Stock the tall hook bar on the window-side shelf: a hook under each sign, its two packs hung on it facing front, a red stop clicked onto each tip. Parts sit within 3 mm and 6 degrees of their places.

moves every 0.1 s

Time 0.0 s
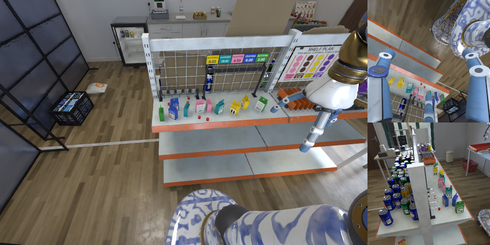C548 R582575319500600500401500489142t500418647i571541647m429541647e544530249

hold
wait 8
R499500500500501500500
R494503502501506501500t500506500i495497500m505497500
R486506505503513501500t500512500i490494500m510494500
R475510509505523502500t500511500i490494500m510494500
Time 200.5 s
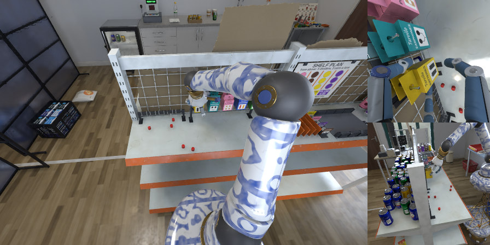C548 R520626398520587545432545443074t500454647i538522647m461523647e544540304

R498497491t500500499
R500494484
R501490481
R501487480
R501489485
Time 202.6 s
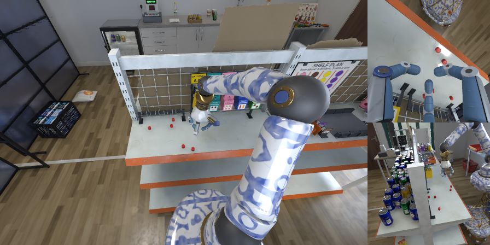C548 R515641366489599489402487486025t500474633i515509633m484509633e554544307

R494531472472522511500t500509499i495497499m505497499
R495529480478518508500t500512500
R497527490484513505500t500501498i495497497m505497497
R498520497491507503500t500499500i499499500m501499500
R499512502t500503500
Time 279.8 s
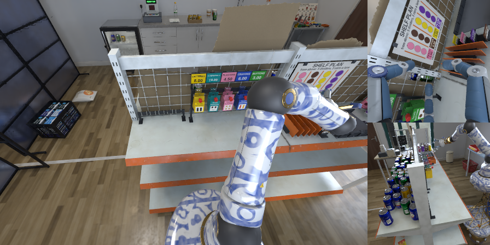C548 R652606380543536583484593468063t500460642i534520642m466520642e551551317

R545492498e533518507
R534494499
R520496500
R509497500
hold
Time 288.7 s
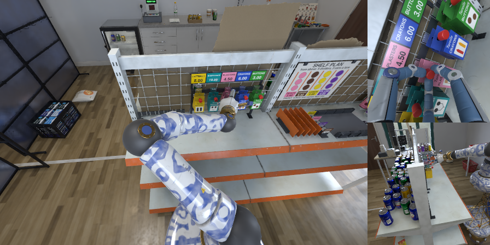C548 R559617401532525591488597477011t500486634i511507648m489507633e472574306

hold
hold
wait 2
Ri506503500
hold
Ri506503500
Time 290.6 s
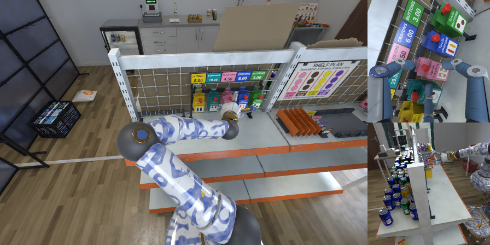C548 R560616390532525591488597477063t500460641i534519642m466520641e471571302

R521499471t500498503e508493506
R532499478t500500501e520491520
R540500485t500501499e530490531
R541499491t500501499e535492534
R533499495e530495526
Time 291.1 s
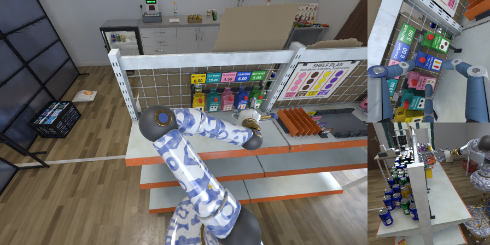C548 R578616381532525591488597477063t500461642i534520642m465520642e482567313

R521500497
R509500498
hold
hold
hold
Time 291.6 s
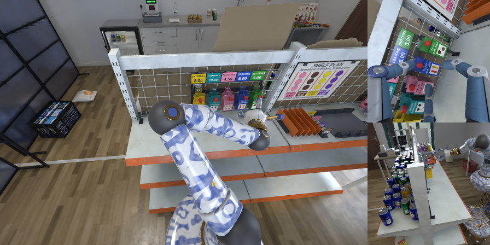C548 R582616380532525591488597477063t500460642i534520642m465520642e488566317

hold
hold
hold
hold
hold
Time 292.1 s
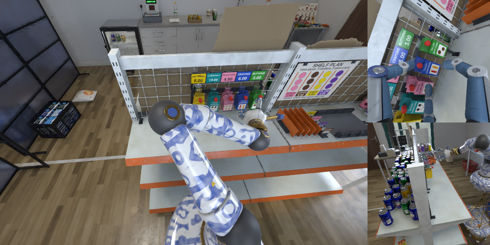C548 R582616380532525591488597477063t500460642i534520642m465520642e488566317

done
